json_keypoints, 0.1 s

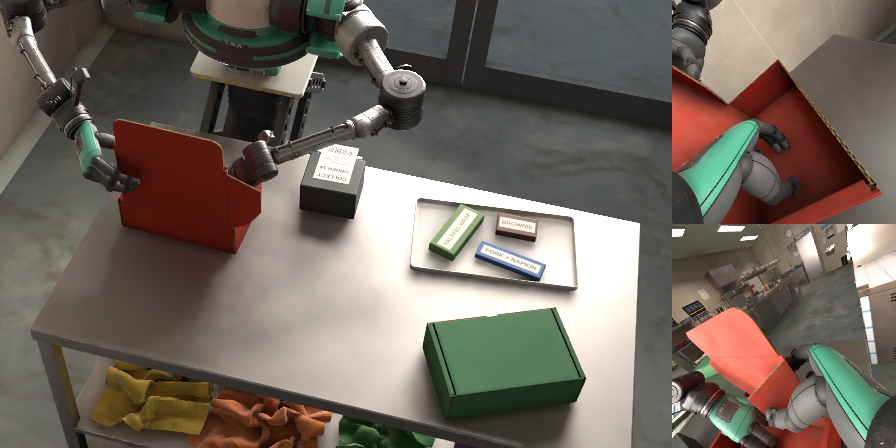R 582 -47 169, -11 90 -42, 99 12 0, 55, tips 15 10 124, 24 81 126, 6 81 125, -10 40 66, -21 40 60. L 515 82 17, 1 0 -100, -1 100 0, 43, tips 16 -20 124, 23 -77 125, 6 -79 125, -10 -40 65, -22 -39 59. Base. Camera 1795 602 1474, -67 -14 -73, -25 97 5
{"right": {"points": [595.3, -155.3, 219.9, 544.8, -51.8, 169.4, 619.7, -42.7, 169.4], "thumb": [15.2, 10.1, 124.2], "index": [23.5, 80.6, 125.7], "middle": [6.2, 80.7, 125.0], "ring": [-10.3, 40.2, 66.3], "little": [-21.1, 39.5, 59.6]}, "left": {"points": [514.0, 82.0, 136.8, 515.0, 113.5, 16.9, 515.9, 50.7, 16.8], "thumb": [15.6, -19.8, 123.7], "index": [23.3, -76.7, 124.6], "middle": [6.0, -78.5, 124.6], "ring": [-9.7, -40.4, 64.8], "little": [-21.5, -39.4, 59.0]}, "base": [0.0, 0.0, 0.000]}

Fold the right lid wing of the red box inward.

{"right": {"points": [596.4, -154.8, 218.5, 546.7, -51.1, 168.1, 619.8, -42.3, 168.0], "thumb": [15.2, 12.5, 124.1], "index": [23.7, 80.8, 125.6], "middle": [6.4, 81.4, 124.5], "ring": [-9.5, 40.2, 66.3], "little": [-20.6, 39.6, 59.7]}, "left": {"points": [514.6, 83.8, 125.0, 515.1, 119.4, 5.2, 515.9, 49.6, 4.7], "thumb": [14.7, -15.3, 123.9], "index": [23.4, -79.5, 125.1], "middle": [6.0, -79.5, 124.9], "little": [-21.3, -39.4, 59.2]}, "base": [0.0, -0.1, 0.000]}
